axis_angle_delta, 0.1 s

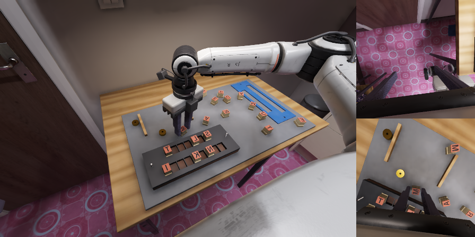R 441 -193 41, 0 0 -100, 29 -96 0, 38. L 350 330 140, 0 0 -100, 1 -100 0, 128. Base. Head -25 47. Camera 142 -34 459, 62 -29 -73, -42 -91 0

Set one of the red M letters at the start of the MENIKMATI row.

right position: 0.0 0.0 0.0; gripper: 0.0
base: 0.0 0.0 0.0
head: 0.2 0.0
